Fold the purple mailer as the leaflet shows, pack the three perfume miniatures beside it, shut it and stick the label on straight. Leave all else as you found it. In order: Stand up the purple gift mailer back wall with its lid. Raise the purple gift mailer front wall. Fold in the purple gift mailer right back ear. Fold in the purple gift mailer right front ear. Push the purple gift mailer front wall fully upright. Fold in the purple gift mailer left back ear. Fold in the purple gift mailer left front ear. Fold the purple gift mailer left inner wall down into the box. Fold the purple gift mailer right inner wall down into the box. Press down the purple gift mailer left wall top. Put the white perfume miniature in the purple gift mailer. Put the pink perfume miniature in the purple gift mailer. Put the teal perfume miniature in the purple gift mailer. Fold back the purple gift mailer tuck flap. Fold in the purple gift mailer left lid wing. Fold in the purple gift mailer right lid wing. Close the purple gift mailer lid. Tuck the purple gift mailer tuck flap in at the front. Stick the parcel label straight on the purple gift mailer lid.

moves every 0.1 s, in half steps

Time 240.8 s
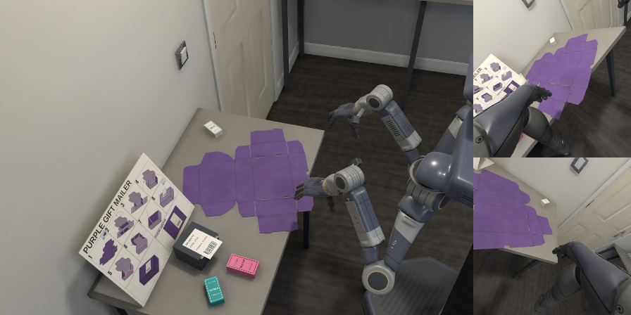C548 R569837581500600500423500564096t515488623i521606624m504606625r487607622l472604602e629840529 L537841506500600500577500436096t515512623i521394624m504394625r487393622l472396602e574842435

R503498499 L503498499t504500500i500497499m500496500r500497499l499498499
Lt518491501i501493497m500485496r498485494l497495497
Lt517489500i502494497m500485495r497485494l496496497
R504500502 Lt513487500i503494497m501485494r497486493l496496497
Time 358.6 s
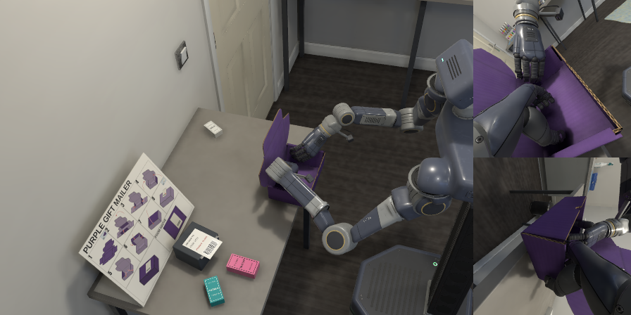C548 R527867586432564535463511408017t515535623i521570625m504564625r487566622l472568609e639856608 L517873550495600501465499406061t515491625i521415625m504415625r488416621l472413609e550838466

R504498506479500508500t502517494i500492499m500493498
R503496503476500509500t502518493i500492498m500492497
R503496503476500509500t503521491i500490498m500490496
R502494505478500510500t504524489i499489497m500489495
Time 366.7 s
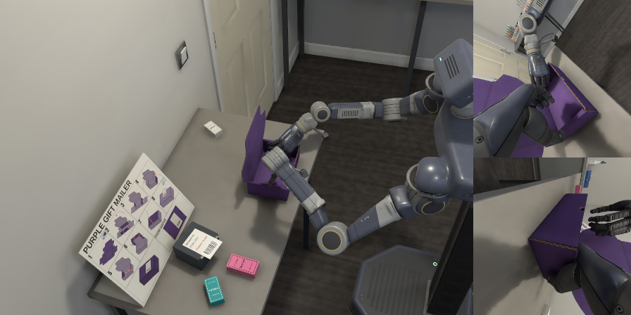C548 R505870595427560531465506406004t513539623i521558623m504558625r487558621l472559609e625847614 L501850544469595506465495407061t515491625i521416625m504415625r488416621l472413609e545830461

L454496491505502513500
R501502498 L456496492504500511500
L472498494503500508500
L490500498
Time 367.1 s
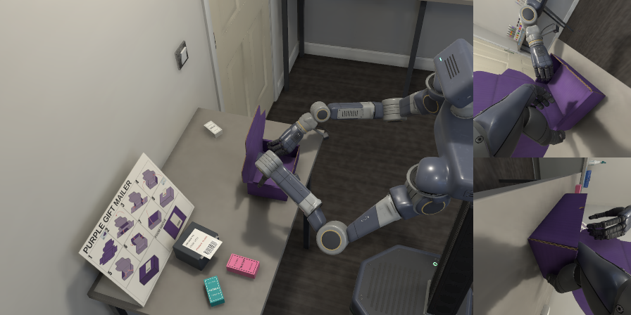C548 R505869595426560531465506406004t513539623i521558623m504558625r487558621l472559609e625847614 L493850543463593509465495407061t515491625i521416625m504415625r488416621l472413609e544829461

hold
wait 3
L504500500
hold
L504500500
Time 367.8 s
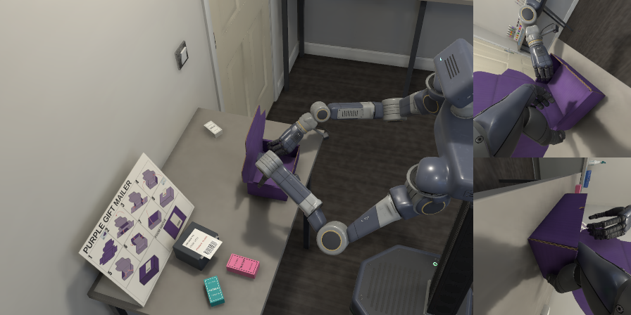C548 R505869595426560531465506406004t513539623i521558623m504558625r487558621l472559609e625847614 L493850543463592509465495407061t515491625i521416625m504415625r488416621l472413609e544829461

hold
hold
hold
R498512499500492504500t503518493i500493498m500494498r500498499 L500524500507498518500t500496500i500505500m500505501r500504500l500505500e520528478
R494520499500486504500t500502500i500499500m500499500r500499500 L498550499514494539500
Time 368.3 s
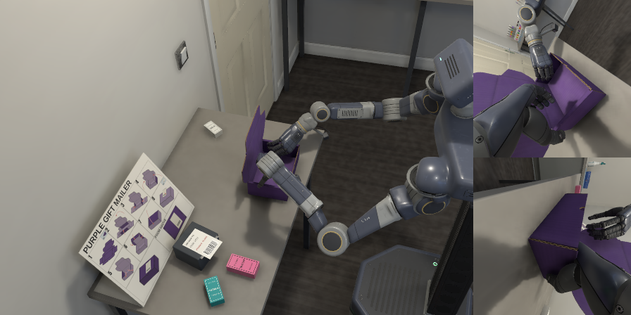C548 R505870595426560529467505406004t513539623i521558624m504558625r487558621l472559609e624847615 L493852543458590510466495406059t515491625i521417625m504416625r488416621l472415609e546831459

R496518500t500499500i500501500m500501500r500502500l500502500 L496560498517494547500t500496500m500504500
Rt499498500i500503500m500503500r500504500l500503500 L493560501516496548500t500497500
Rt499498499i500504500m500504500r500505500l500505500 L488560501516500548500t500489499i500506500m500503499
Rt499491500i500508501m500507500r500507500l500510500 L487556499514502543500t500498500i500502500m500501500
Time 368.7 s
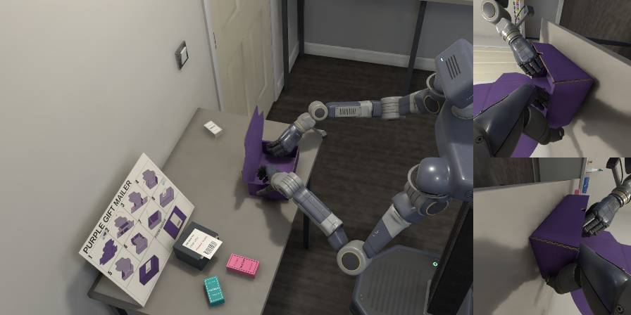C548 R504870594425561527470505405010t514536624i521561624m504560625r487561621l472561609e623846615 L490862543432571517470495405051t515486625i521421625m504421625r488419621l472418609e562848453

R501516503t501480500i500517501m500514500r500514501l499515500 L492544499508502526500t500501500i500499500m500499500
Rt501479500i500518501m500514500l501516500 L497532501502500510500
Rt502487500i500512501m500512500r500512500l501511500 L499526502m500499500
Ri500503500l501506499 L500530500t500501500
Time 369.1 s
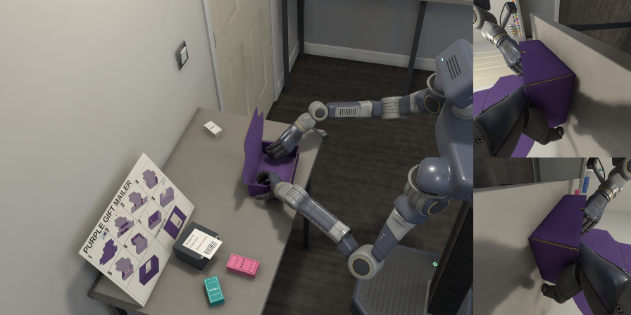C548 R504870594425561527470505405045t514516624i521579625m504575625r487574622l472578610e623846615 L489869543421558521471495404049t515485625i521421625m504420625r488419621l472418609e569853453

Ri500499500 L500536500
Rl500501500 L500540500
L498540499
R500516504502496505500
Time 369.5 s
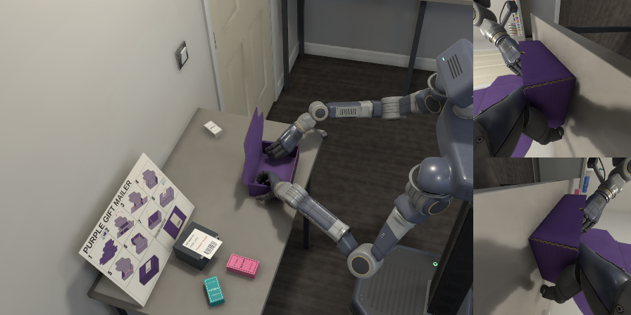C548 R504870594425561527470505405050t515514624i521579625m504579625r487580621l472582609e623846615 L489870543424562520472495404050t515485625i521421625m504420625r488419621l472418609e568853453

hold
hold
R500498504500496504500 L495514498
R501478503500496500500 L496494498502504510500
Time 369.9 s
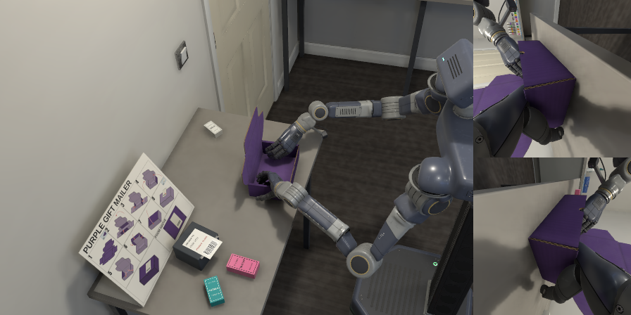C548 R504870594426561527470506405050t515514624i521579625m504579625r487580621l472582609e622845616 L489871543424563518472494404050t515485625i521421625m504420625r488419621l472418609e567852453

R503458497495498487500e482468525 L500468500501502498500
R511444490490500472500 L507444499496500483500e458466497
R516436488487502464500 L518432499492500468500e437444503
R520436489486502461500 L523428497490498458500e431432513
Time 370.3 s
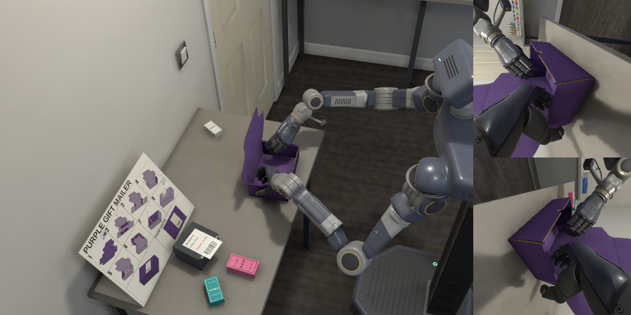C548 R506860593439576523471506404050t515514624i521579625m504579625r487580621l472582609e616835621 L490862543434573516471494405050t515485625i521421625m504420625r488419621l472418609e559846453

R518436493487502459500 L524424495487498455500
R518440495488502462500 L522428494486498457500
R512460497493502477500 L515454496490498472500
hold
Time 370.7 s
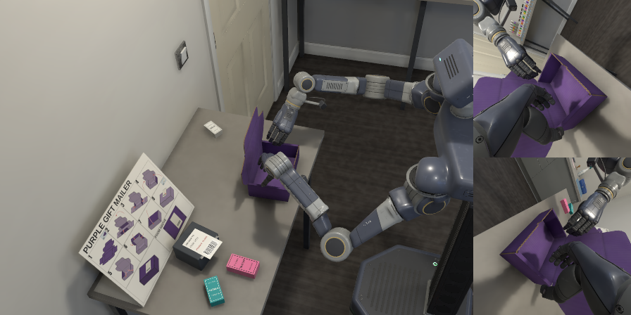C548 R510849592461590517471505404050t515514624i521579625m504579625r487580621l472582609e606823624 L495849542458590508471495405050t515485625i521421625m504420625r488419621l472418609e547832457

L503498499
L503498499
R503500499
hold
L501500498
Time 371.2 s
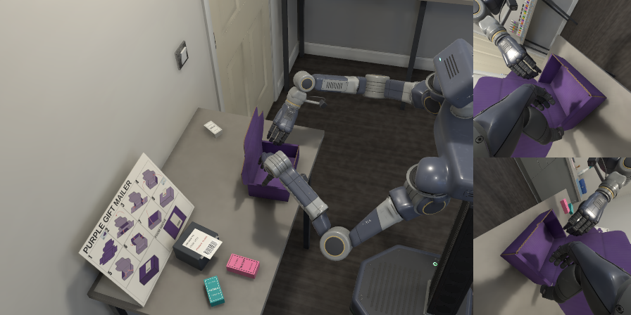C548 R510849592461590517471505404050t515514624i521579625m504579625r487580621l472582609e607823624 L495848542458590508471495405050t515485625i521421625m504420625r488419621l472418609e547832457

L501500498
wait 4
B500499501
L502498501500502500500 B500498503
R504498502500502500500 B500497504
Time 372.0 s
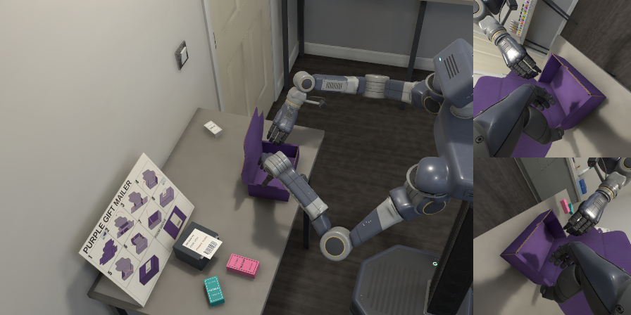C548 R510849592461590517471506404050t515514624i521579625m504579625r487580621l472582609e606823624 L495849541458590508471495405050t515485625i521421625m504420625r488419621l472418609e547832457

R505498502 L501498503500502500500 B500496504
R505500502500502500500 L501500503500502500500 B500495505
R508500501500502500500 L503500503500502500500 B500495506
R508498501500504500500 L503498503500504500500 B500494507
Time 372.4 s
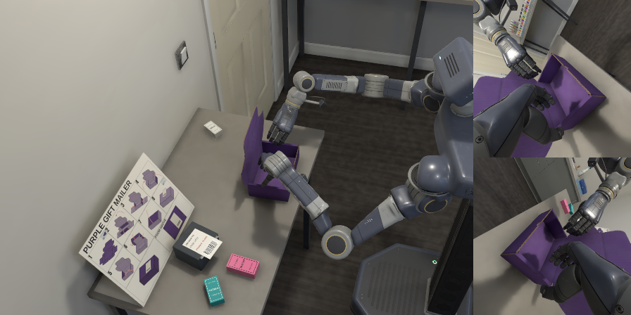C548 R510849592461590517471506404050t515514624i521579625m504579625r487580621l472582609e606823625 L495849542458591508471495405050t515485625i521421625m504420625r488419621l472418609e548832458

R505498502500504500500 L500498504 B500493508
R505498502500504500500 L500500504500504500500 B501493509
R509500504500504500500 L500500504500504500500 B501492510
R507500503500504500500 L500498504500504500500 B500491511
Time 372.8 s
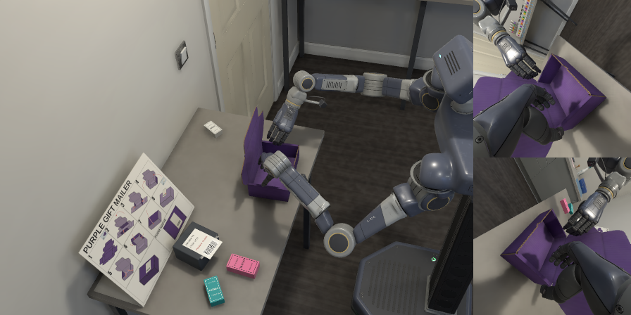C548 R510849592461591517471506404050t515514624i521579625m504579625r487580621l472582609e605824628 L495849542458591508470495405050t515485625i521421625m504420625r488419621l472418609e550831460

R507498503500504500500 L501498507500504500500 B500490512
R512498503500506500500 L503498508499506502500 B500490512
R512498503500506500500 L501498507499506502500 B501490513
R509500504500506500500 L499498506500506500500 B501489514
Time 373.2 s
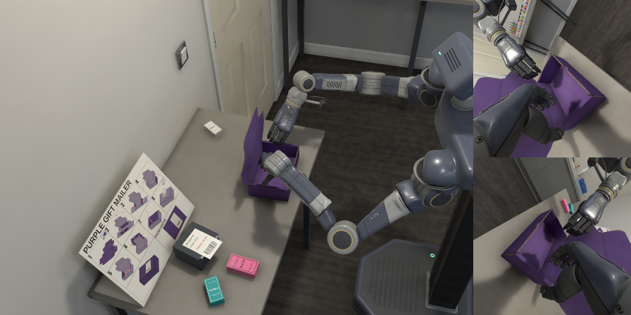C548 R511849592461591517471505405050t515514624i521579625m504579625r487580621l472582609e604825631 L496848542458590508470494405050t515485625i521421625m504420625r488419621l472418609e552830461

R509500504500506500500 L499500506 B500488514
R511500505500506500500 L499500508502506501500 B500487515
R515498506500506500500 L502498510502508501500 B501487516
R513498506500506500500 L500498509500506500500 B501486517
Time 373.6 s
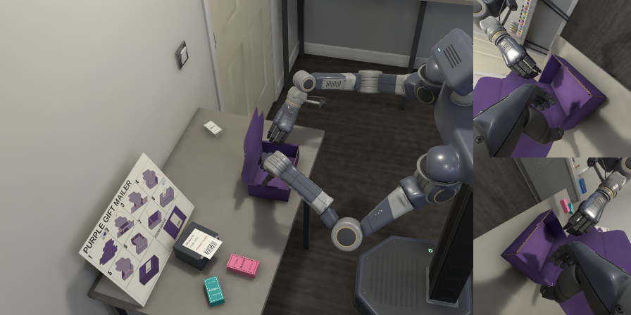C548 R511849592461591517471505405050t515514624i521579625m504579625r487580621l472582609e602826635 L495848542458590509470495405050t515485625i521421625m504420625r488419621l472418609e556829464

R511500505500506500500 L499500508500506500500 B500486517
R511500505500506500500 L500498511500508500500 B500485517
R513498506500508500500 L501498512500508500500 B501485518
R513498506500508500500e509498508 L500498509500508500500 B501485519
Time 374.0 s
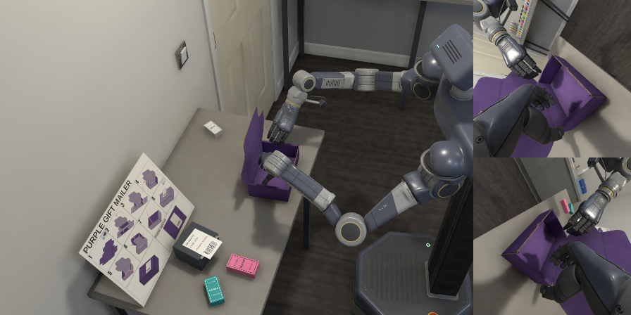C548 R511849592461591517471505405050t515514624i521579625m504579625r487580621l472582609e600827640 L496848542458590508470495405050t515485625i521421625m504420625r488419621l472418609e559828467

R513500506500508500500 L499500508500508500500 B501484519
R513498506500508500500 L500500511500508500500 B501484519
R515498506500508500500 L501498512500508500500 B501484520
R515500506500508500500 L500498511499508502500 B500483520
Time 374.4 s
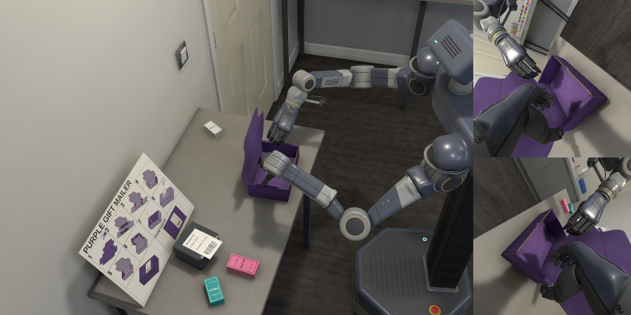C548 R511849592461591517471505405050t515514624i521579625m504579625r487580621l472582609e597827646 L495849542458591508470495405050t515485625i521421625m504420625r488419621l472418609e562826471

R515500506500508500500 L500498509500508500500 B500483520
R515498506500508500500 L501498512500508500500 B501483521
R513498506500508500500 L499498513500508500500 B501483521
R513498506500508500500 L498500510500508500500 B501483521
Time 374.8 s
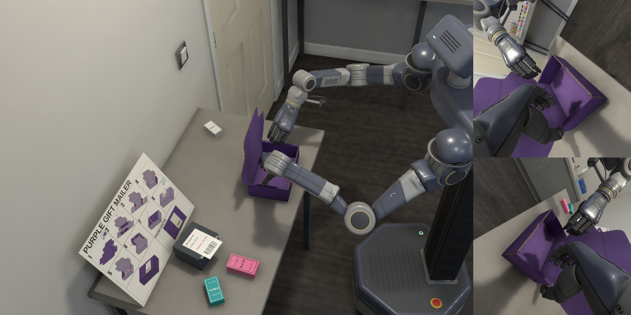C548 R511849592461591517471505405050t515514624i521579625m504579625r487580621l472582609e594828651 L496848542458590508470495405050t515485625i521421625m504420625r488419621l472418609e566825475

R515500506500510500500 L500500511500508500500 B501483521
R515498505500508500500 L500498511500508500500 B501482521
R515498506502508501500 L500498511500508500500 B501482521
R514498508502508501500 L501498513499508502500 B501483521
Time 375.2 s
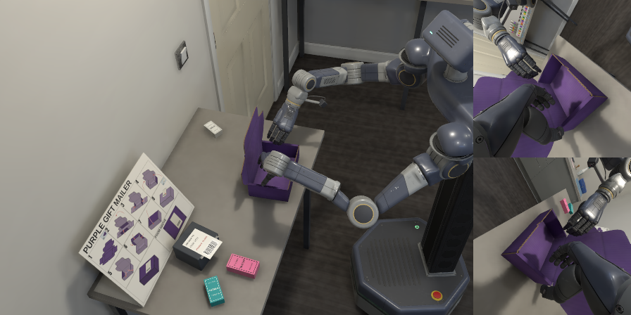C548 R511849593461590517471505405050t515514624i521579625m504579625r487580621l472582609e589830655 L495848542458591508470495405050t515485625i521421625m504420625r488419621l472418609e569823480

R515500506500508500500 L501500512500508500500 B501483521
R514500504500508500500 L500500509502510501500 B500483521
R513498506500510500500 L500498511502510501500 B500483520
R515498506500510500500 L500496511500508500500 B501483520
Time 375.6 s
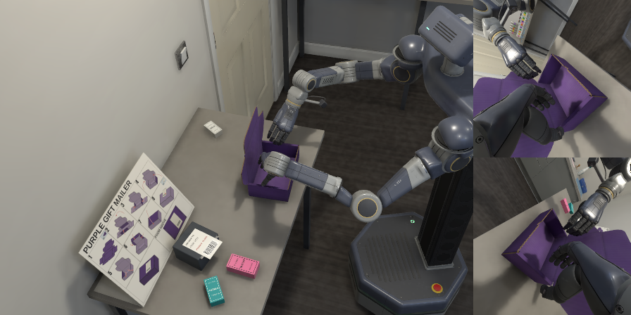C548 R511849593461590517470506405050t515514624i521579625m504579625r487580621l472582609e585831660 L495849543458590509469495405050t515485625i521421625m504420625r488419621l472418609e572822485

R515498506500508500500 L500498511500508500500 B501483520
R513500506500506500500 L500500511500508500500 B501484520
R513500506500508500500 L500500511500508500500 B501484519
R513498506500508500500 L500498509500506500500 B501484519
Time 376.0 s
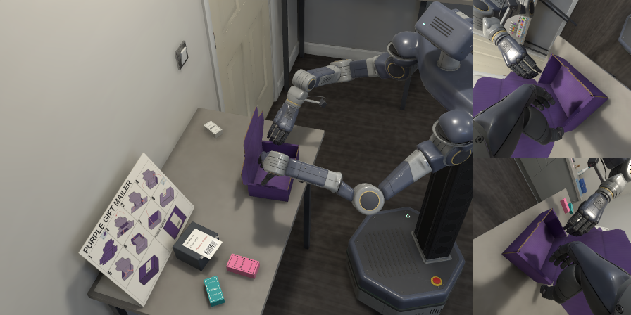C548 R511849593461590517470505405050t515514624i521579625m504579625r487580621l472582609e580832663 L495849543458591509469495405050t515485625i521421625m504420625r488419621l472418609e574820490

R514498504500506500500 L500498509499506502500 B500485519
R513498506500508500500 L500498509499508502500 B500485518
R513498506500508500500 L502498510500508500500 B501486517
R513498506500506500500e504498506 L502498510500506500500 B501486517
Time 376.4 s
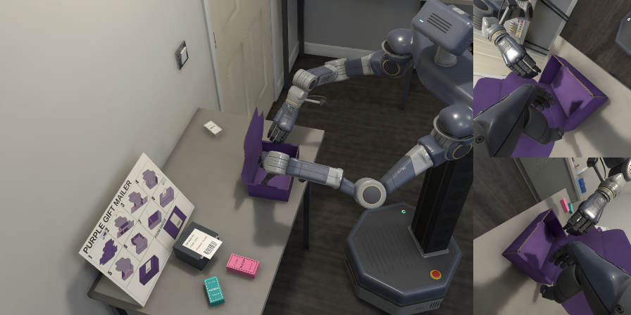C548 R511849593461591517470505405050t515514624i521579625m504579625r487580621l472582609e575833666 L495848543458590508470494405050t515485625i521421625m504420625r488419621l472418609e576819494

R511500505500506500500 L500500509500506500500 B501487517
R510498502502506501500 L499500506500506500500 B500487516
R512498503500506500500 L501498507500506500500 B500487515
R511498505500506500500 L503498508500506500500 B500488514
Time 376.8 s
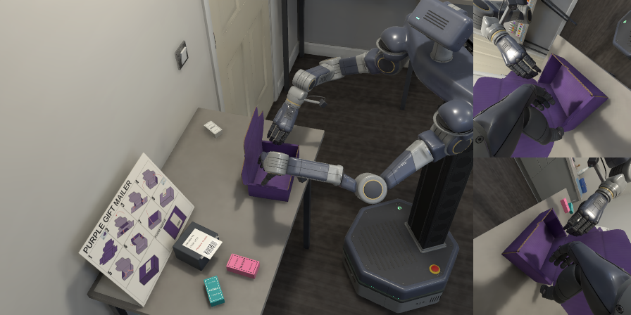C548 R511849593461590517471505405050t515514624i521579625m504579625r487580621l472582609e571834669 L495849543458590508470494405050t515485625i521421625m504420625r488419621l472418609e577817498

R511500505500506500500 L501498507500506500500 B501489513
R509500504500506500500 L499498506500506500500 B501490513
R508500501 L500500504500504500500 B501490512
R508498501500504500500 L502500505500504500500 B500490511
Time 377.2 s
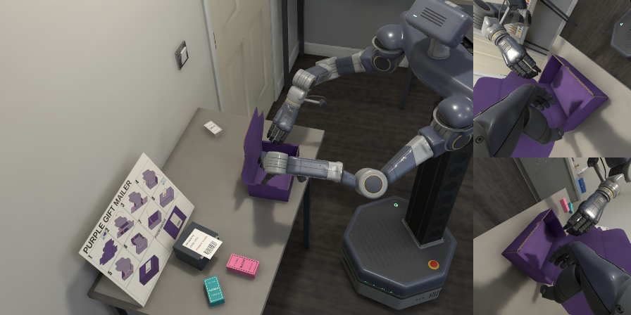C548 R511849593461591517471505405050t515514624i521579625m504579625r487580621l472582609e567835671 L495849543458591508470495405050t515485625i521421625m504420625r488419621l472418609e578816501

R510498502500504500500 L504498506500504500500 B500491510
R509498504500504500500 L504496506500504500500 B500492510
R507498503502504501500 L503498503 B500493509
R506498501 L501500503502504501500 B500494508
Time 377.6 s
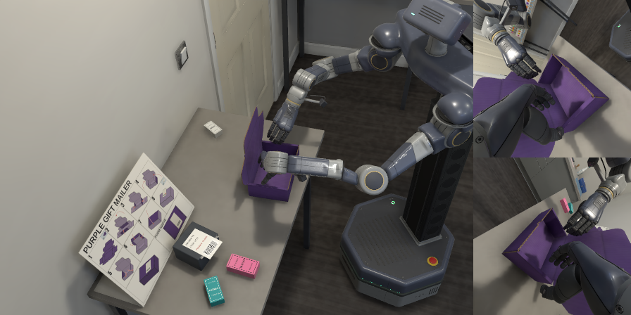C548 R511849593461591517470505405050t515514624i521579625m504579625r487580621l472582609e564835672 L495848543458591508470495405050t515485625i521421625m504420625r488419621l472418609e579815504

R506498501500502500500 B500495507
R506500501 L501498503500502500500 B500495506
R506500501500502500500 B500496505
L503498503499502502500 B501497504
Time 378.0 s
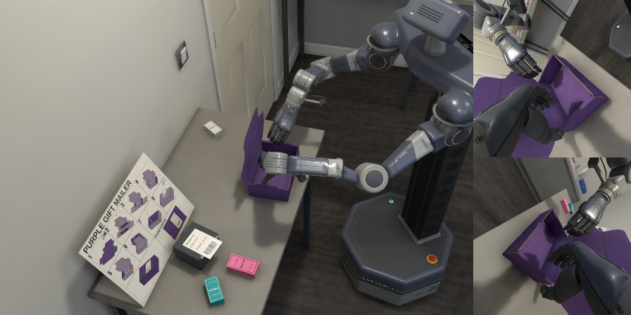C548 R511849593461591517471505404050t515514624i521579625m504579625r487580621l472582609e563835673 L495849543458591508470495405050t515485625i521421625m504420625r488419621l472418609e579814506

R504498502500502500500 B501497503
hold
hold
hold
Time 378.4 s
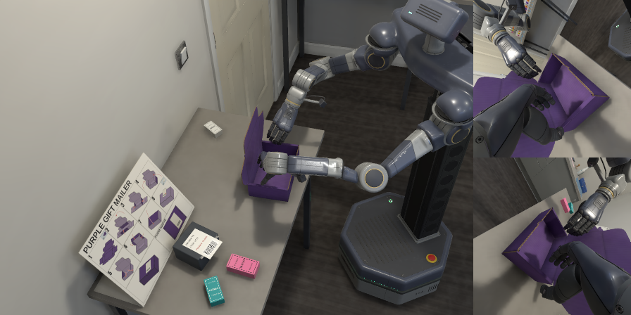C548 R511849593461591517471506405050t515514624i521579625m504579625r487580621l472582609e562835673 L495849543458590508470494405050t515485625i521421625m504420625r488419621l472418609e579815506

hold
L504498500
hold
hold
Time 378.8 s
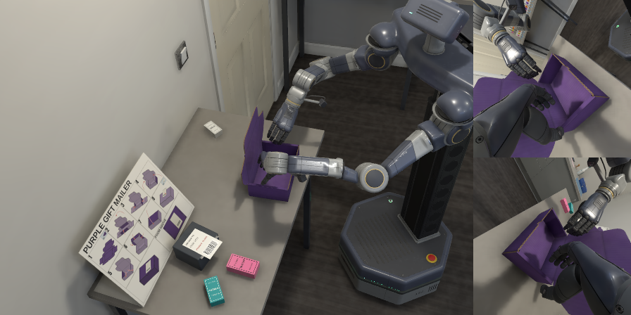C548 R511849593461591517470505405050t515514624i521579625m504579625r487580621l472582609e562835673 L495849543458590508470495405050t515485625i521421625m504420625r488419621l472418609e579815506

R512474518492516499500t500496500i500504500m500504500r500504500l500504500 L531494479509482500500
R522448536484534497500t500488500i500513500m500513500r500513500l500512498 L560490458519466497500
R527442542483544495500t500480500i500520500m500520500r500519500l500517495 L577484444525458498500
R529448548482548492500t500479499i500521499m500521500r501518500l500516493 L583476440528452501500
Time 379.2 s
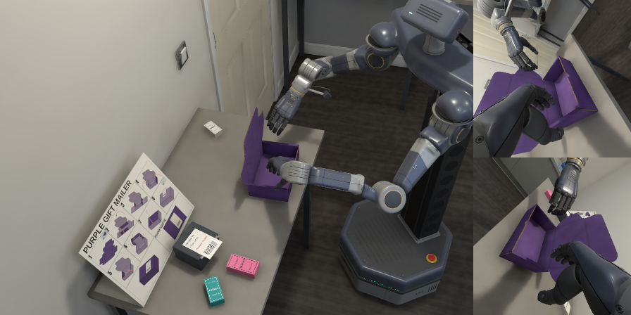C548 R515839601468594516447497415082t515498624i521596626m504596626r487596622l472597606e564836675 L507846534456589510495508400050t515485625i521421625m504420625r488419621l472418609e591827495

R524460554482552492500 L586474437530450502500
R519474556484552491500r500507500 L586472437528450501500e609574476
R509486554485552489500 L586472439529450499500
R498494549486552487500e503498503 L587474440529450499500
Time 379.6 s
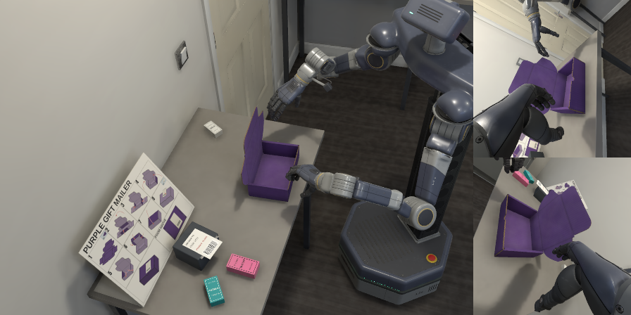C548 R518835613481597513418492443096t515489623i521605624m504605625r487605622l472604602e567838676 L526840521451586511532530410050t515485625i521421625m504420625r488419621l472418609e616845490

R484498546485554489500e499498502 L587476440529450499500
R470502544484554491500e497500497 L587478440529450498500
R455504539484552493500 L587480442529450498500
R441506535484550493500 L587480442529450498500
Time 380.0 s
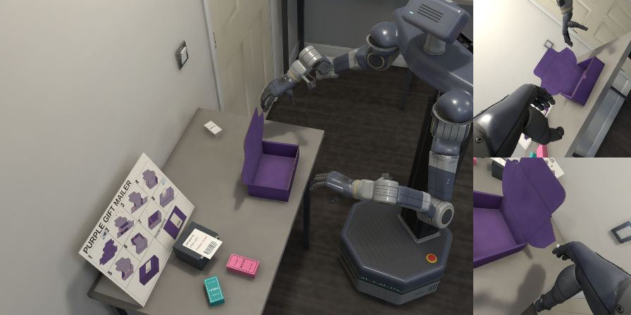C548 R510835621493600506402494480096t515489623i521605624m504605625r487606622l472604602e566838676 L545835507447584510562547438050t515485625i521421625m504420625r488419621l472418609e635857499

R427508532482552496500 L587480442528452497500
R413510530480552500500 L586480439528452497500
R403510527480550502500e476490481 L586480439528450497500
R402510525481546503500e473486482 L587478440529450498500
